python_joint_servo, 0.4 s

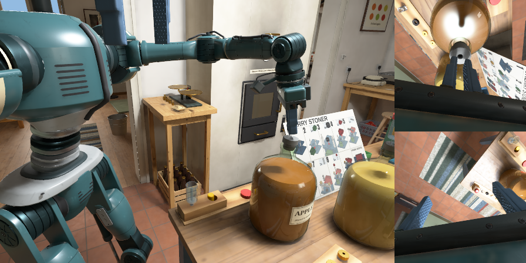R joints 122 46 -81 103 -58 115 -114, 366 -199 550, 0 0 -100, 0 100 0, 110. L joints 94 23 -91 66 83 -86 49, 614 148 324, 19 5 -98, -9 100 4, 13. Torso joints 463. Base. Camera 501 -472 543, -22 90 -37, 97 24 1
right.servo_j([2.134, 0.800, -1.409, 1.800, -1.015, 2.000, -1.984])
right.gripper.move(0.110)
left.servo_j([1.638, 0.396, -1.589, 1.161, 1.450, -1.499, 0.853])
left.gripper.move(0.013)
torso.move(0.463)
base.move(0.000, 0.000, 0.000)

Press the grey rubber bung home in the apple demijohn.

right.servo_j([2.135, 0.800, -1.409, 1.801, -1.015, 2.000, -1.983])
left.servo_j([1.610, 0.278, -1.553, 0.858, 1.571, -1.619, 0.519])
